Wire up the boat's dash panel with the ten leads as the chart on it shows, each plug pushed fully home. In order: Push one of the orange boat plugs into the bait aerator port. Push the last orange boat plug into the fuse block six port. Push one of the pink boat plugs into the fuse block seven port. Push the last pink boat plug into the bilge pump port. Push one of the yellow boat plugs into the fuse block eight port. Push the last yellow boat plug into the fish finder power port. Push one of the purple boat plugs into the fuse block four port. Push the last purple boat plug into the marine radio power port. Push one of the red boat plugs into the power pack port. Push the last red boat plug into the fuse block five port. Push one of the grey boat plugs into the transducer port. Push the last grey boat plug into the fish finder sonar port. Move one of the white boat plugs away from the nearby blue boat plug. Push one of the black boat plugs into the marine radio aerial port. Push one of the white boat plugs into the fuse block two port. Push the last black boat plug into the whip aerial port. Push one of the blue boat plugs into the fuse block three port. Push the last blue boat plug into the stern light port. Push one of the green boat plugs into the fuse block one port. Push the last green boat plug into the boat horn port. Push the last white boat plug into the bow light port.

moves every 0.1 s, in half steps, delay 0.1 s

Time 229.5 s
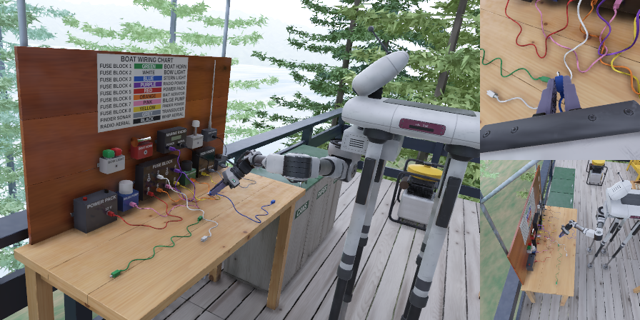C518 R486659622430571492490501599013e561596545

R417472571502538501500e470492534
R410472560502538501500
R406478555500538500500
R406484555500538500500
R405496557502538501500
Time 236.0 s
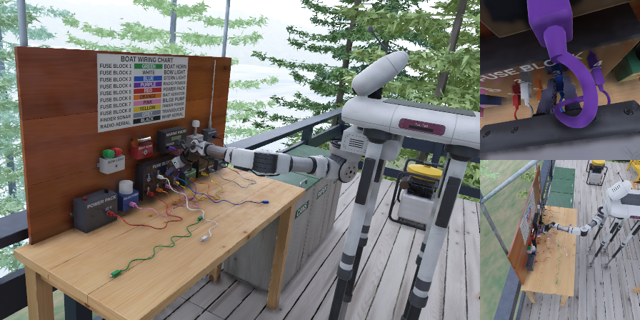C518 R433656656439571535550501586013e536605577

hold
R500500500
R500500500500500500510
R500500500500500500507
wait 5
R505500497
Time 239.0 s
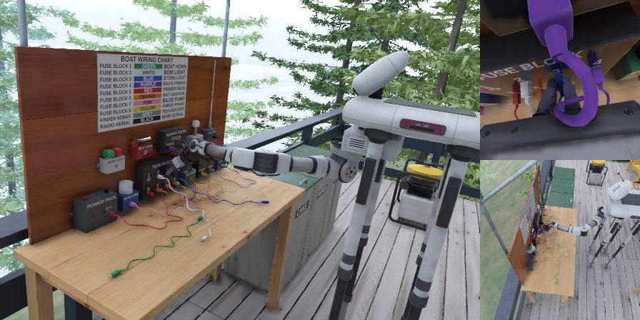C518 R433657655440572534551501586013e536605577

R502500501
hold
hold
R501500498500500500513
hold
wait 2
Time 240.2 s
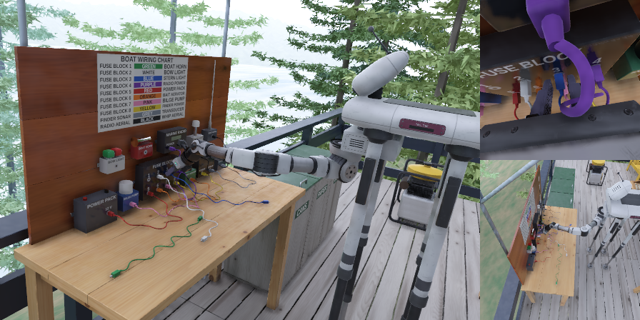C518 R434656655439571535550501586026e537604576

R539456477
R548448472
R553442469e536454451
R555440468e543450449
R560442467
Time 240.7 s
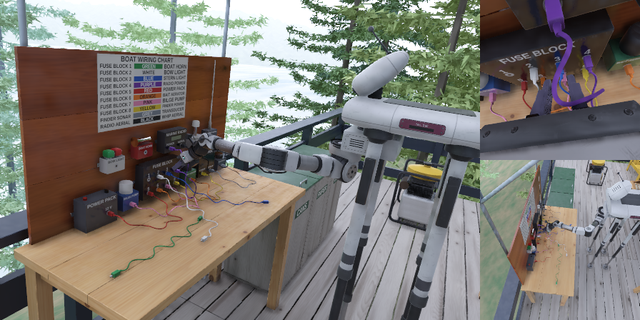C518 R444645649438571535550501586026e543596566

R562448466
R566460461
R568474460
R558488465
R542496474
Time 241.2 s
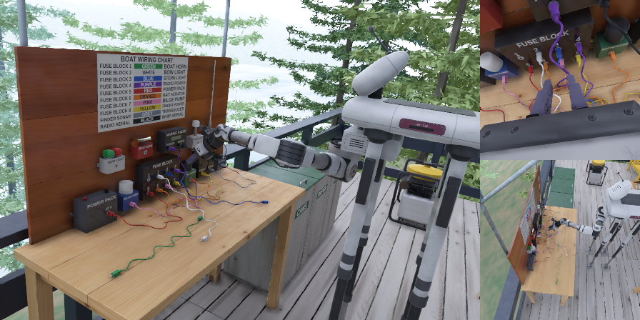C518 R460633640438571535550501586026e556586552

R522502486
hold
hold
hold
R518510508502512501500
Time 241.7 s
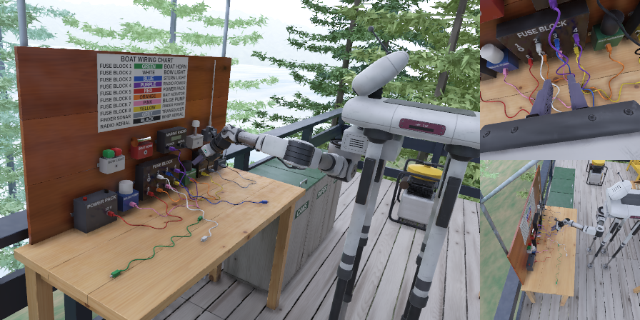C518 R466633636439571535550501586026e561585548

R537522517502524501500
R546528520500532500500
R545526522500538500500
R547526522500540500500
R548528520500540500500
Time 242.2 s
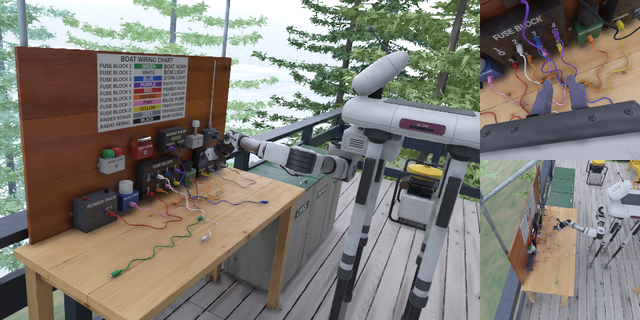C518 R474638641447570547567501574026e563591544

R548528520500538500500
R548526520500538500500
R549526519501540498500
R549526519501540498500
R549526519500540500500
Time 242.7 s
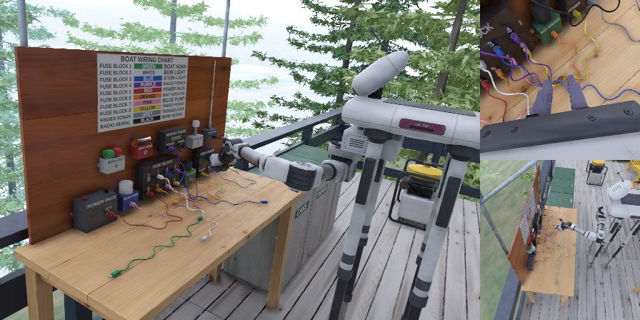C518 R487645646467571562589501546026e564605540

R549526519500540500500
R549528519500538500500
R547528516500538500500
R549526517500540500500
R549524517500540500500
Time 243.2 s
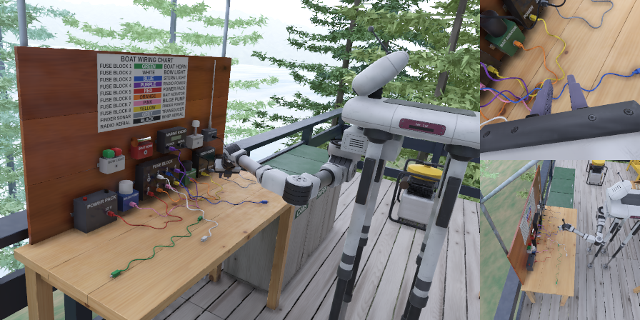C518 R500652651490571570599501513026e563617541

R549526517498538499500
R550528515498538499500
R548528514500538500500
R548526514500540500500
R549526512500540500500
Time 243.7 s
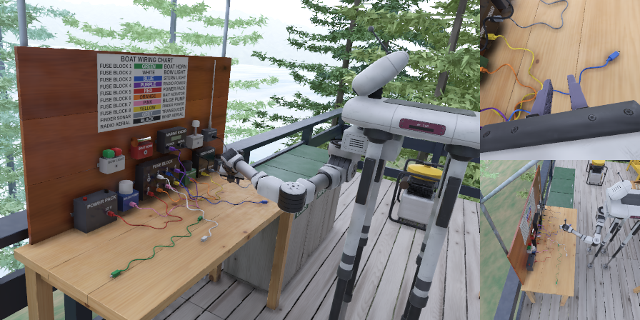C518 R512659655514571569598501478026e560625544

R549526512501538498500
R549528512501538498500
R548526514498538499500
R549526512498538499500
R547526512500538500500e478506526
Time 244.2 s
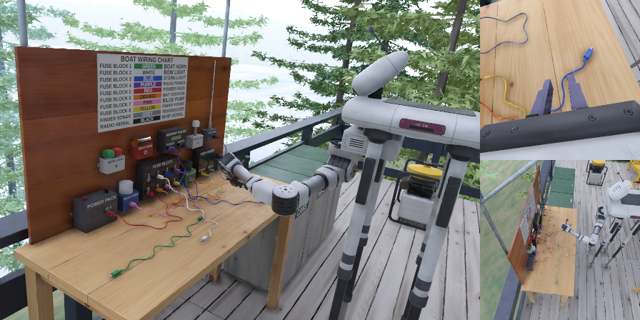C518 R525666658538571559584501446026e555630550

R545526511500538500500
R545526511500538500500
R543526510500534500500
R537522508500528500500
R523512506500516500500
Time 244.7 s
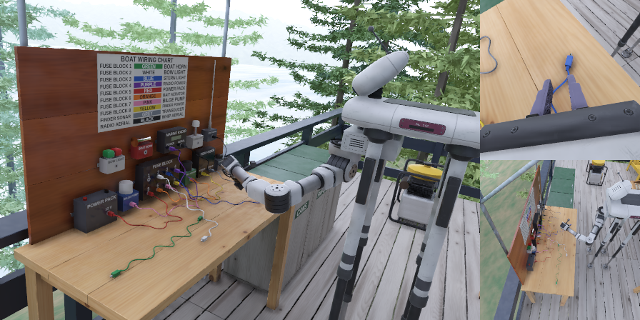C518 R538673661556571542560501420026e549633559

hold
hold
hold
R513504504500510500496
R527510509500520500500
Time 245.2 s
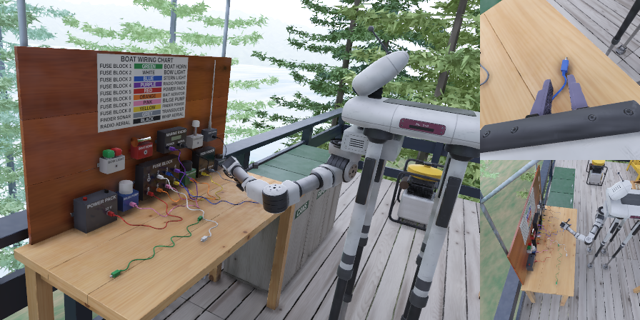C518 R540674662558571539556500417026e548633559

R532512511498526499500
R530512512500526500500
R530514510500524500500
R528518510500524500500
R525524508500524500500
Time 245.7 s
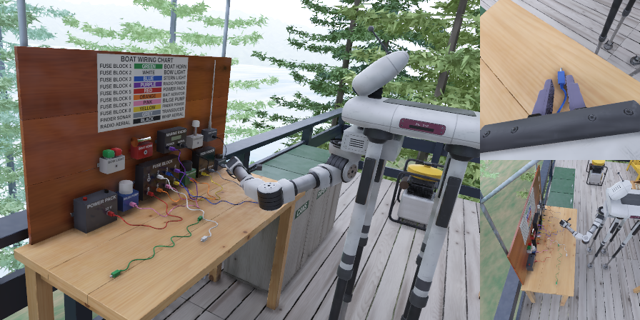C518 R549678665566571524534500406022e544635568

R519528506500524500500
R514532503
R508530501
R502520501499500502500
R500508500
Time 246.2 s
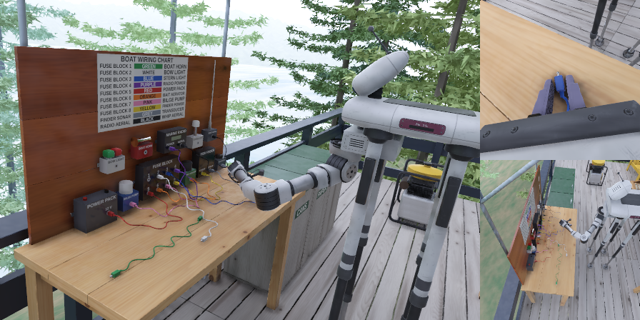C518 R552685666568571517523500403022e542637572

hold
hold
R499500502
R499500502500500500478
hold
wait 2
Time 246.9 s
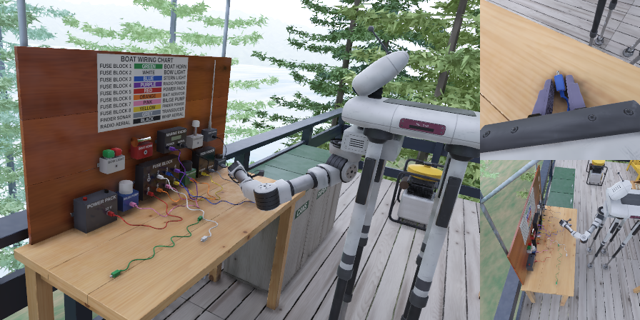C518 R552685666568572516523500403019e542638572

hold
hold
R500498500500498500500
R499484502500488500500
R498466506500478500500
R495450509500468500500
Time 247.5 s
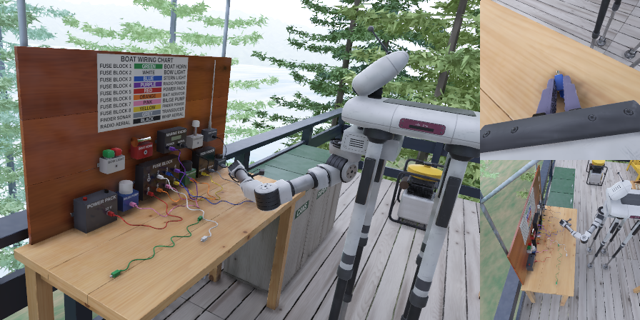C518 R552683667567572520529500404013e543637571

R490444511501462498500
R480446514501460498500
R473448518500460500500
R463454521500460500500
R459458526500460500500
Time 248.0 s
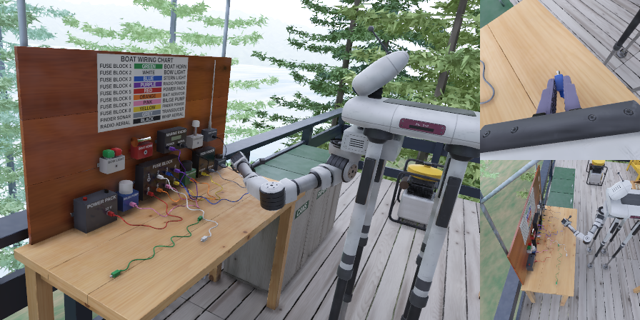C518 R546668671555572543562500421013e546631562

R455462527500460500500
R453464526500460500500
R451466528502460501500
R449468527502460501500
R449468527500460500500
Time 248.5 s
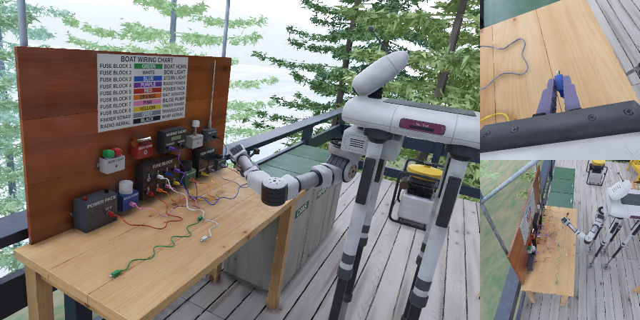C518 R535659677538571559584500445013e546627560

R447470526500458500500
R447468526500458500500
R449468525500460500500
R449468525500460500500
R447470524499460502500
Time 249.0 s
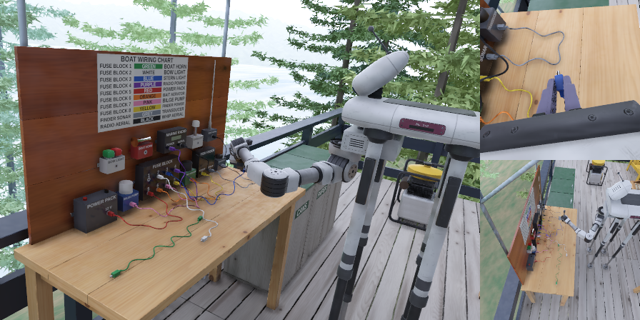C518 R521651684515571568598500479013e545618560

R447468524501460503500
R447468524502460501500
R448468523500458500500
R446470522500458500500
R446468522500460500500
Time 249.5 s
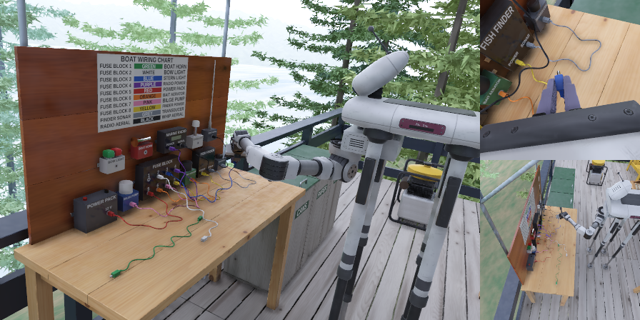C518 R507643690489571570599500515013e543604563

R447468520500460500500
R447468520499458502500
R449468521499458502500
R447468520500460500500
R447470518500460500500e488474547
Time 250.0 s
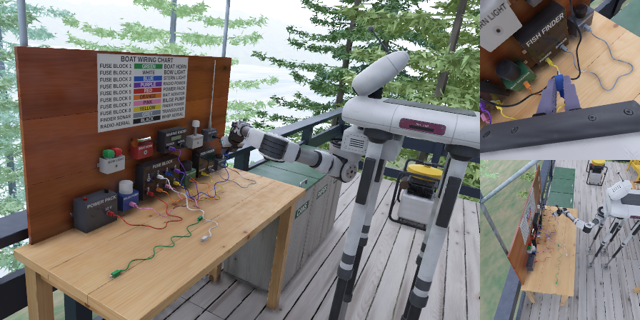C518 R494635695465571561587501549013e542588573

R447472518500458500500e484492547
R447476520502458501500e484490554
R446478522502460501500e484490560
R446484522500462500500e479510563
R446496524500464500500e478518564
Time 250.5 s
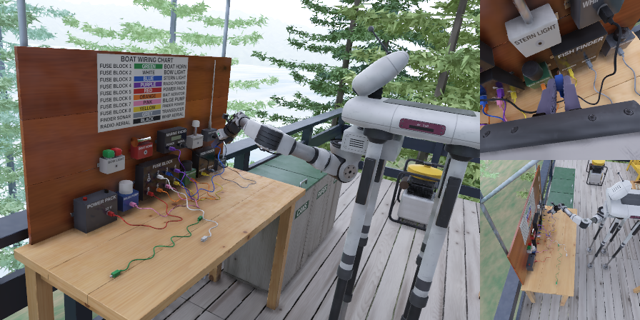C518 R479628700446571546564500577013e538583586

R447508524499470502500e483512562
R458512519499484502500e488510547
R470512515
R484508509
R495502503500500500500
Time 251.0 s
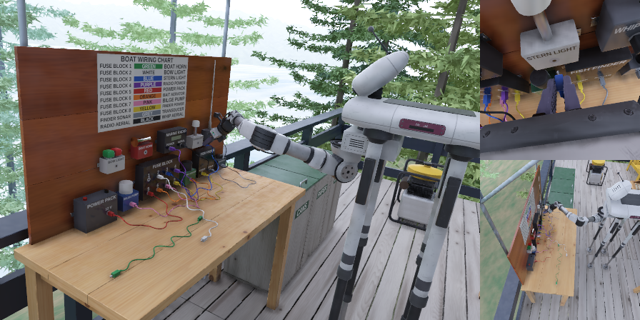C518 R468630705439571536550500586013e534587599

hold
R500500500
hold
hold
R491500503
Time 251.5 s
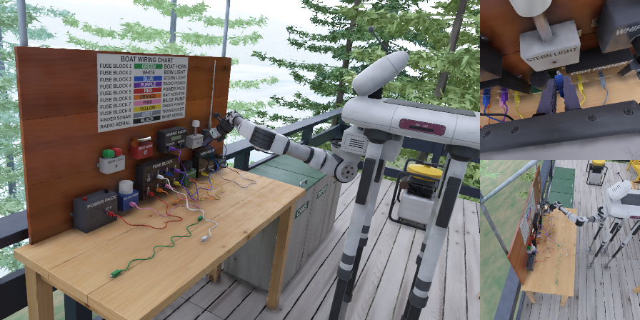C518 R468630706439571535550500586013e534587600

R480500504
R477502507
R482502509
R487500508
R489498509
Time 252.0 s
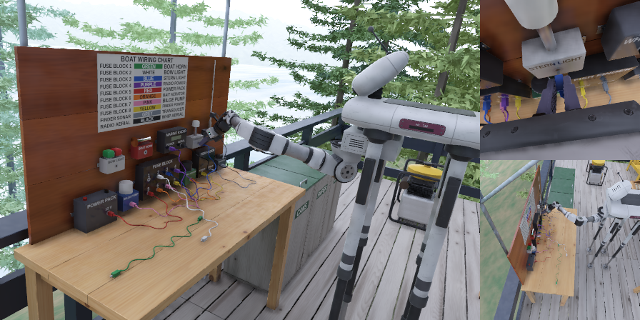C518 R464630707439571535550500586013e533589602

R487502508
R486502510
R484502511
R481504513
R481504513
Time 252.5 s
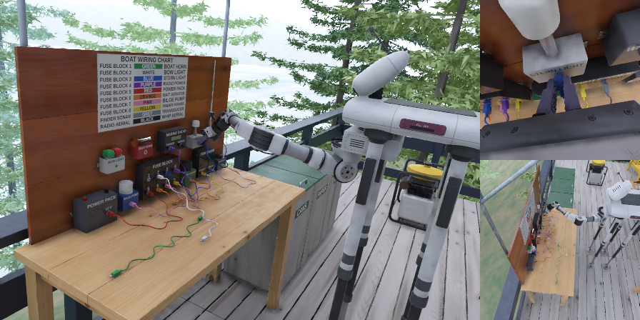C518 R462630708439572535550500587013e533589605

R478506514
hold
hold
R484504509
R490502505
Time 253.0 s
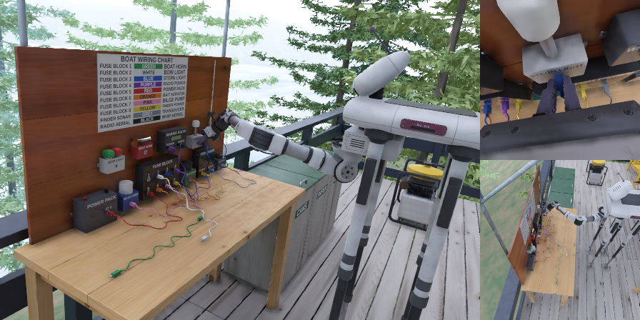C518 R462630708440572535550501586013e533590606

R497502503
R502500501
R503500499501500503500
hold
hold
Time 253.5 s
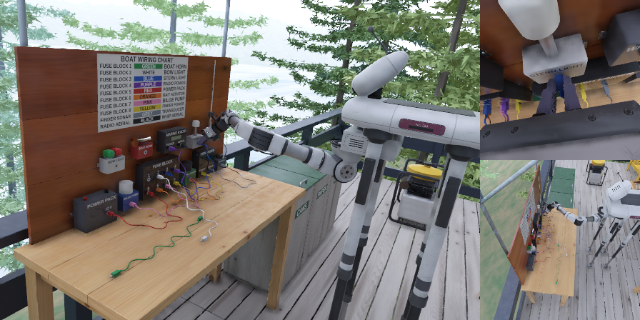C518 R462630708439571535550500586013e533589604

R503500499500500500513
hold
hold
hold
hold
hold
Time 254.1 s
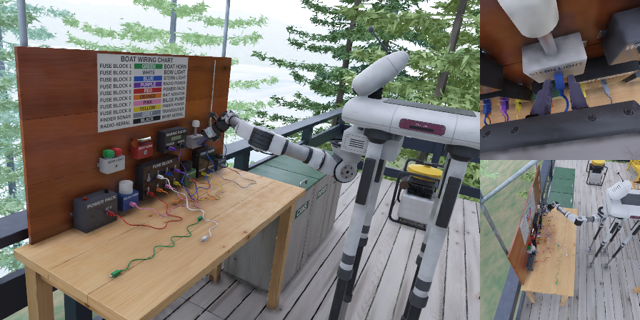C518 R462630708439571535550501586026e533589604

R502496501
R510482495
R521464488
R535444478
R549434474
R563446464e512484453
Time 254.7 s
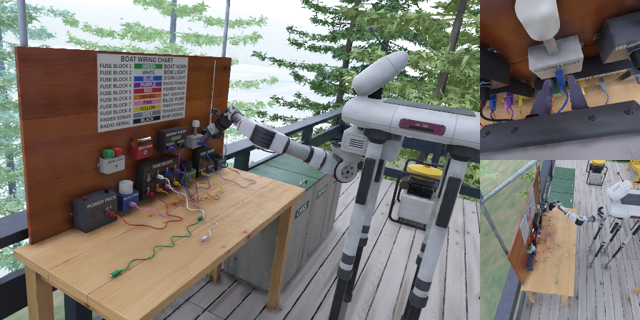C518 R466624706438570535550500586026e534585601

R574470457e511498442
R581500449e515498436
R586520447e521494433
R591526444498500499500
R590524446
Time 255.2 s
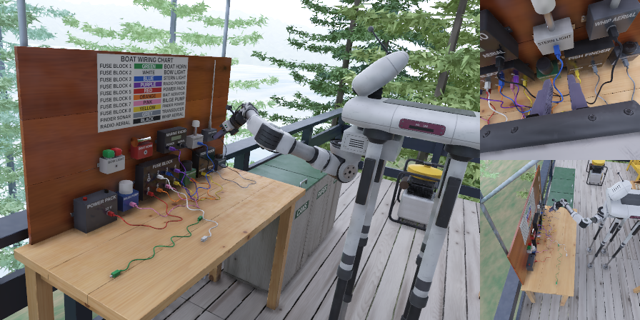C518 R486618695438570536550500586026e539582585

R587522449
R579520455e516514453
R561516464e504534463
R542512474e501532473
R523508487
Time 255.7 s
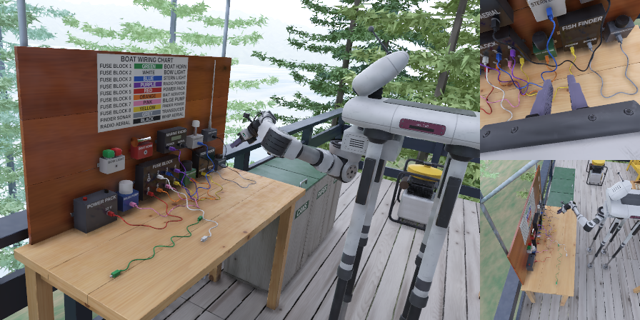C518 R506622682438570535550501586026e544584572

hold
hold
hold
B502503500
B505509500
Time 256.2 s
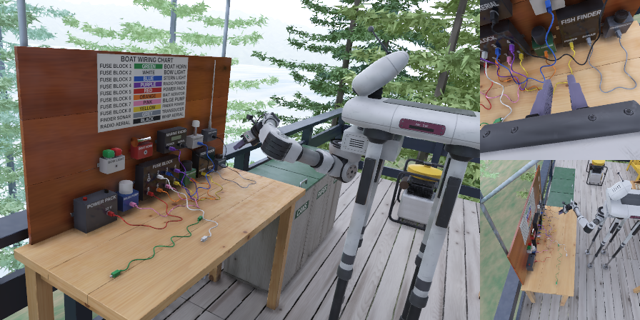C518 R509623681439570535550501586026e544586570

B511518500
B516527500
B520534500
B522536500
B522535500
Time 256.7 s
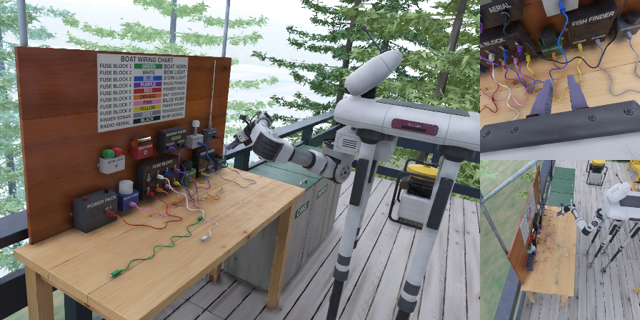C518 R499623675439571535550501586026e533586564

R500500500 B519531500
B515525500
B509516500
hold
hold
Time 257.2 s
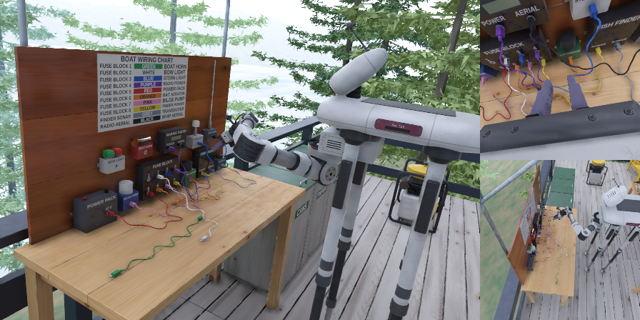C518 R484623666439571536550500586026e518586555

R503500499500502500500 B500500500
R497512484500512500500
R491526465500522500500
R488538447500530500500
R490546435500532500500
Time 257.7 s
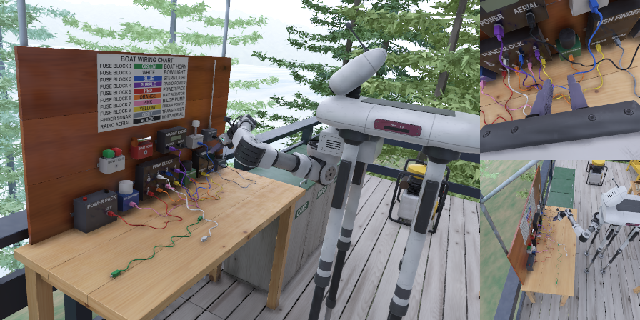C518 R483627661443571542559501581026e522593545

R487552426500532500500
R486554423500532500500
R486552423500534500500
R486552422500534500500
R486554422500532500500
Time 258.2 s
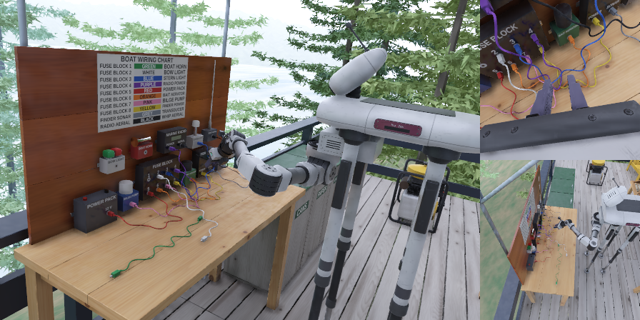C518 R480639644455571555578501562026e536607527

R488554424500532500500
R488552424500534500500
R486552422500534500500
R487552420500534500500
R489554420499534502500
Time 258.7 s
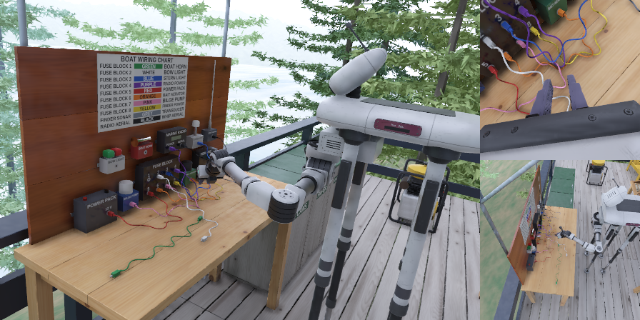C518 R477652624473570566593501537026e550623517

R488554422499534502500
R486552422500532500500
R488550424500532500500
R489548427499532502500
R492538442499530502500
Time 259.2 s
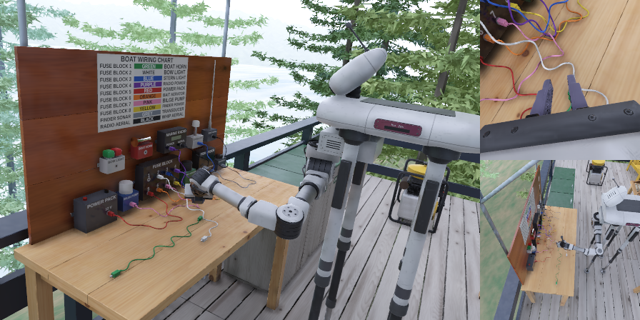C518 R474666603493570571600501509026e555636517

R495528458498526499500
R499514478498518499500
hold
R500500500
hold
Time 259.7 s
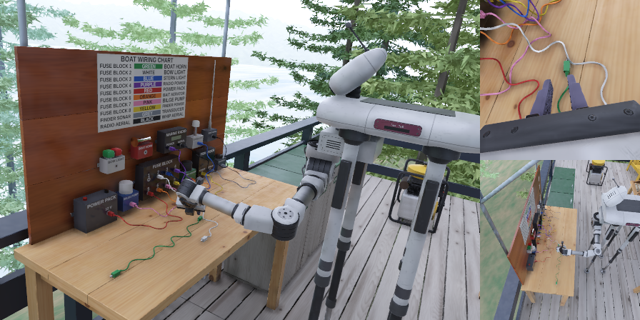C518 R473673594507571571599501490026e553638520

R501502504500500500496
R509512524500510500500
R519524544497520501500
R522536554497524501500
R519542549498522499500
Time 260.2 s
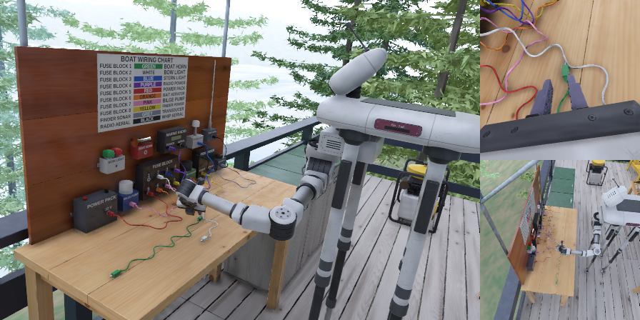C518 R475675598511571569599501483026e550639521

R514546532500514500500
R507544517500506500500
R503528505
hold
hold
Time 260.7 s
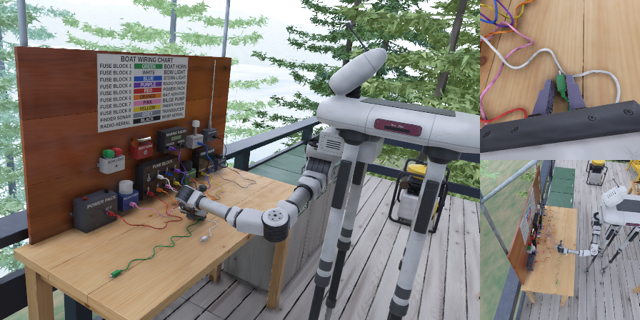C518 R478685606519571567596501472022e547643525

R503502499
R503502499500500500478
hold
R503502499
hold
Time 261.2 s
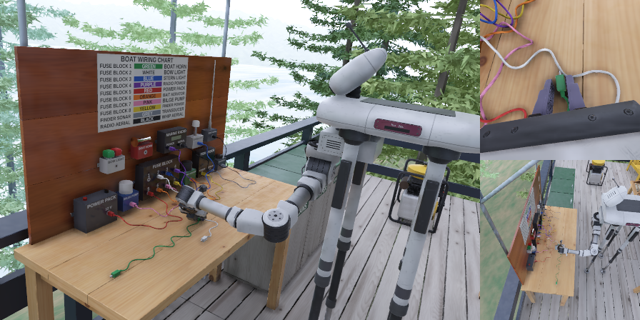C518 R478685606519571568596501472021e547643525

hold
hold
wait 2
R497486501500488500500
R495466503500476500500
R491446503499466502500
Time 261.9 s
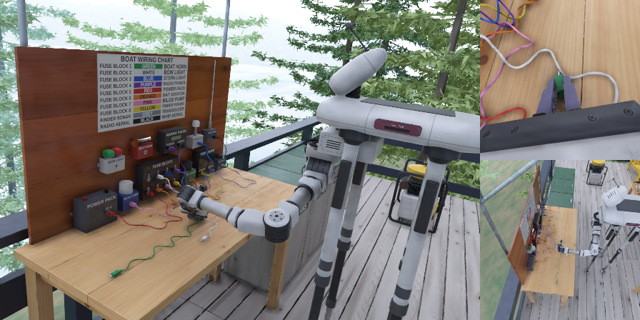C518 R478683606516571568597500477013e548643524

R483438507500464500500
R471440511500462500500
R461446514500460500500
R453450516500460500500
R449454519502462501500
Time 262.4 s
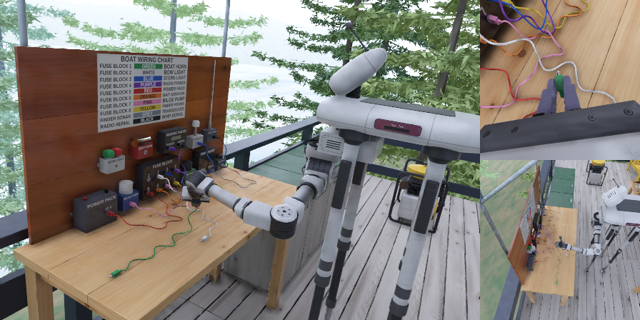C518 R471669608492572569599501511013e552636520

R444460521502462501500
R442464521499460502500
R440466522499460502500
R440468522500460500500
R438472521500460500500
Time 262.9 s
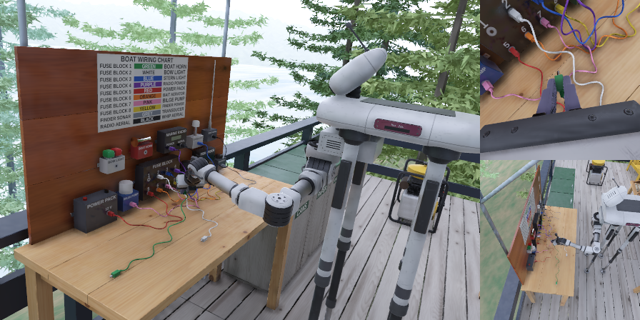C518 R456658614468571563590502544013e546627521

R437476523499460502500
R437482523501460503500
R437488525502460501500
R435498524500460500500
R436504527500462500500
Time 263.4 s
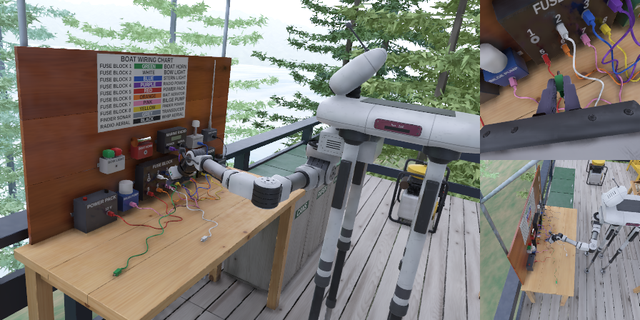C518 R440654620448571548569501573013e536616527

R439510526500466500500
R443514525500472500500
R454514523499482502500
R468512519
R484508509
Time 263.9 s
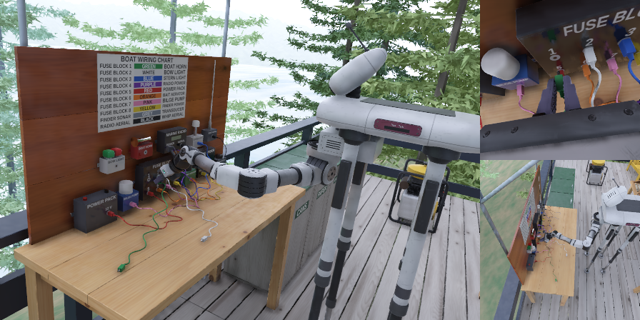C518 R425656626438570535550502587013e524613539

hold
hold
R500500500
hold
hold
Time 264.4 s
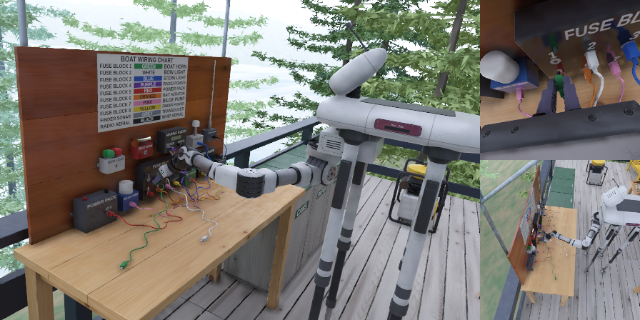C518 R424657627438570535550502587013e522614541

R491498503501500498500
R480496508
R478496509
R482498509
R487500508
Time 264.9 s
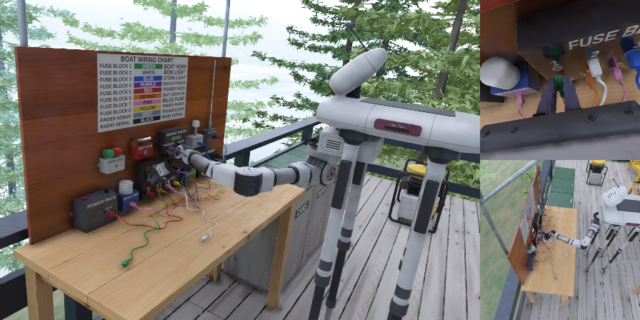C518 R420656628439571535550501587013e520614544

R487500508
R487502508
R487502508
R484502509
R482504511
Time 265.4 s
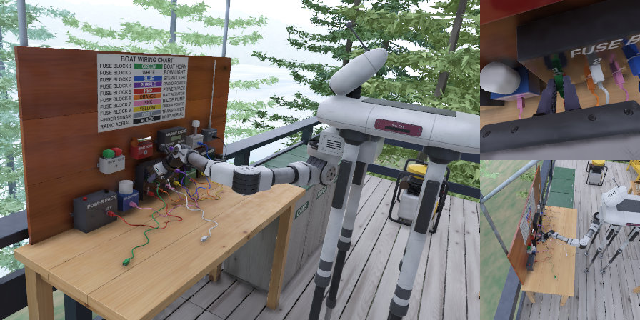C518 R418656630439571534550501587013e519614546

R482504511
R477504513
hold
hold
R482504509
